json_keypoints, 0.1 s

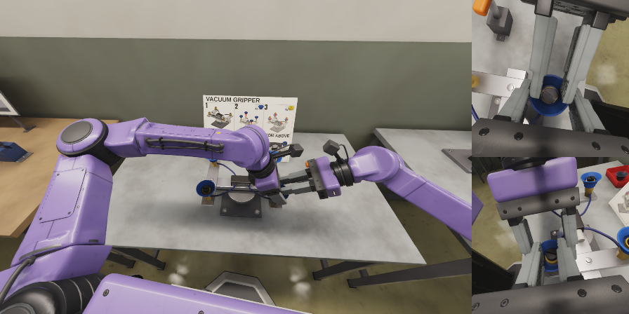R 387 -89 217, -8 86 -51, 100 9 1, 23. L 384 -77 189, 6 -50 -86, -99 -11 0, 57. Base. Head 9 48. Camera 128 13 600, 67 11 -74, 16 -99 0
{"right": {"points": [396.5, -191.9, 278.5, 365.9, -91.2, 217.0, 408.9, -87.2, 217.3]}, "left": {"points": [377.4, -16.7, 292.4, 346.0, -80.8, 188.6, 422.4, -72.3, 188.7]}, "base": [0.0, 0.0, 0.000], "head": [0.157, 0.832]}

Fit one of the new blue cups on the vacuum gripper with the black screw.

{"right": {"points": [431.8, -225.3, 309.1, 401.8, -138.0, 229.5, 444.8, -134.1, 229.2]}, "left": {"points": [377.6, -17.2, 291.6, 337.6, -82.1, 187.6, 431.0, -71.7, 187.8]}}
